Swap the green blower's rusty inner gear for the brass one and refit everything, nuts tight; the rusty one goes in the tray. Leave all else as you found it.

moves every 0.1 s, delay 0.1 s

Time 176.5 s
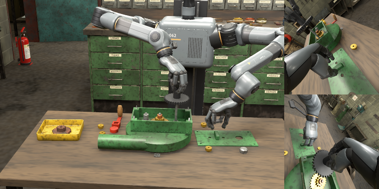C522 R533630591500600497562497421019t518530623i525566625m506564625r486543557e450573671 L578671592500600500600500498033t517478624i526429625m506429625r487460567e659590648

R500500501498496500500
R500501501
R501502501
R501502502
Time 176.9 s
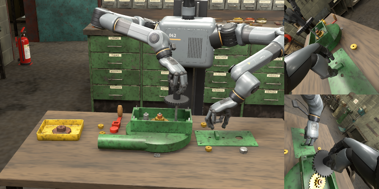C522 R533632591500600495565496424019t518530623i525566625m506564625r486543557e450574671 L578671592500600500600500498033t517478624i526429624m506429625r487460567e659590648

R500502502
R500502501
R500502501
R500502501t507550469m500473484
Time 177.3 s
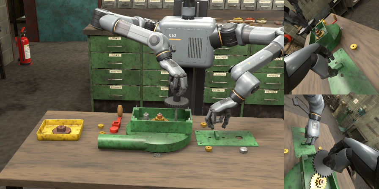C522 R533634591500600495565496424019t518530623i525566625m506564625r486543557e449575671 L578671592500600500600500498033t517478624i526429624m506429625r487460567e659590648

R500502501e502498499
R500502501
R500500501
hold
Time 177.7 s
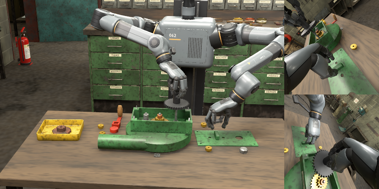C522 R533636591500600495565496424019t516530623i525566625m506565625r486543557e450575671 L578671592500600500600500498033t517478624i526429624m506429625r487460567e659590648

hold
R500497501
hold
R500501501 L500502500
R500509501 L499508500e497500497
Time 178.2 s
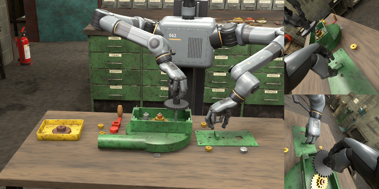C522 R533637591500600495565496424019t516530623i525566625m506565625r486543557e449575671 L578671592500600500600500498033t517478624i526429624m506429625r487460567e659590648

R501516501 L499513499500499500500
R500519501 L499516499
R500519501 L499515500500499500500
R500519501 L499512501
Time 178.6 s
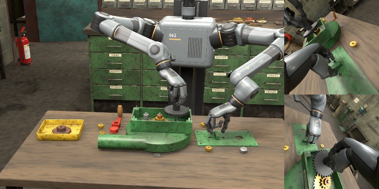C522 R533646591500600495565496424019t516530623i525566625m506565625r486543557e449580669 L578678591500600500600500500033t517478624i526429624m506429625r487460567e658592646

R500517501 L500509501
R500516501 L500508501
R500513501 L500505501
R500508501
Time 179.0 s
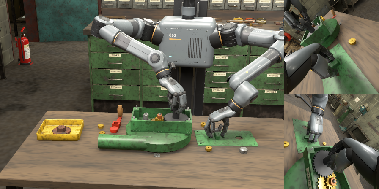C522 R533654591500600495565496424019t516530623i525566625m506565625r486543557e449584668 L578682591500600500600500500033t517478624i526429624m506429625r487460567e657594646

R500502501e502501498
R500500501t511549469m500472483e502497499
hold
hold
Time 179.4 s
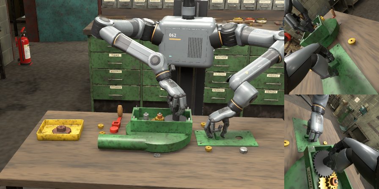C522 R533655591500600494565496424019t517530623i525566625m506565625r486543557e450584668 L578682591500600500600500500033t517478624i526429624m506429625r487460567e657594646

hold
hold
L500500500
L500500499
hold
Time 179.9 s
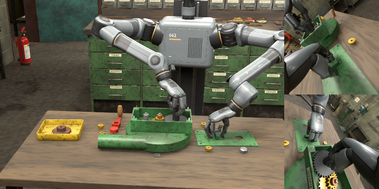C522 R533655591500600495565496424019t517530623i525566625m506565625r486543557e450584668 L578682591500600500600500500033t517478624i526429624m506429625r487460567e657594646

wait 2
R500502501t504528489i499484495m500485493 Lt500494500i500504500m500505500
Rt500501500i500499500m500499500
R500501501t500499500i500501500m500501500 Lt500494500i500504500m500505500
Rt500499500i500501500m500501500 Lt500495500i500505500m500505500
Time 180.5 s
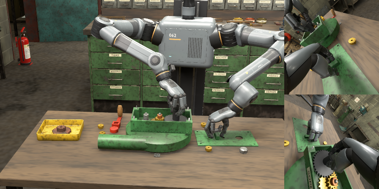C522 R533655591500600494565496424022t517529623i525567625m506566625r486543557e450584668 L578682591500600500600500500024t517473624i525432625m506433625r487460567e657594646

Rt500499499i500501499m500501499 Lt500495500m500505500
R500499501t500498500i500502500m500502500 Lt500495500i500505500m500505500
R500490500t501491500i501508500m500508500r500499504 Li500505500m500505500
R500480500t500488500i501514499m500513499r500499505 Lt500500499i500505500m500505500
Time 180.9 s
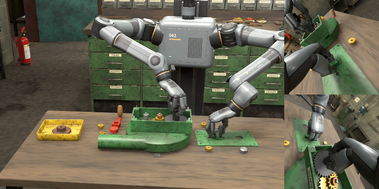C522 R533655591500600495565496424027t517526623i526570625m506569625r486543557e450584668 L578682591500600500600500500015t517468624i525437625m506438625r487460567e657594646

R500474500t500491500i501509500m500510499r500499505 Li500503500m500500499
R499473501i500502500m500503500r500499505 Lt502476491i499510496m500510494r500499499
R494470502i500497500r500499504 L500500500t506456478i498519491m500520489r500500497
R486471504501502500500m500498500r500499504 Lt510446463i498527486m500527484
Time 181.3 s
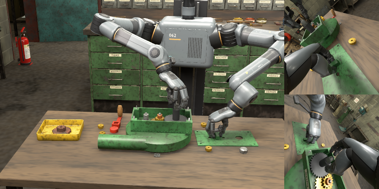C522 R533643591500600494565496424046t517516623i526579625m506579625r487541564e449578671 L578682591500600500600500500011t517467623i525440624m506440624r487460566e657594646

R470486508501503500500e486490522 Li498527486r500500497
R455505512501504500500e479497530 Lt510449464r500500497
R448515514501505500500e477503533 Lr500500497
R447517514501505500500e479504534 Li498528485r500500497
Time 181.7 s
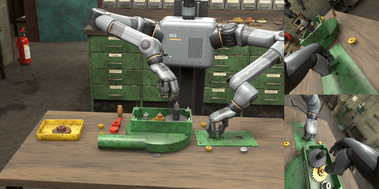C522 R518640595500600495561496421045t517516623i526577624m506577624r487541566e440576683 L578682591500600500600500500009t516465623i525440624m506440624r487460562e657594646

R449518514502505500500
R450517514502505500500 Lr500499497
R450518515501505500500
R450519514501505500500
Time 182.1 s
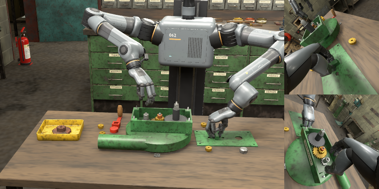C522 R495648601500600497554498416045t517516623i526577624m506577624r487541567e433578697 L578682591500600500600500500009t515465623i525440624m506439624r487459559e657594646

R450522514501505500500 Lt511449464m500528483r500499499
R452524513501505500500
R453527513501505500500
R455529512501505500500
